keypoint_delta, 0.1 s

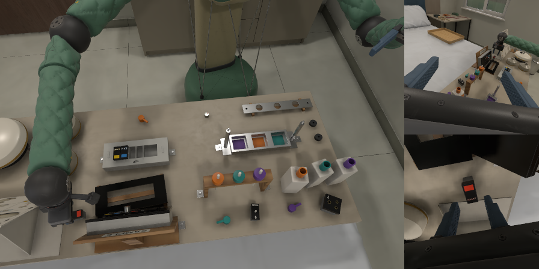R -383 758 156, -21 98 -6, 26 -1 -97, 44. L 424 407 390, -78 18 -60, -61 5 79, 110. Camera 835, 0 88 48, 100 0 0

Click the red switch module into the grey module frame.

R496523498503500502502500502 L500500500500500500500500500
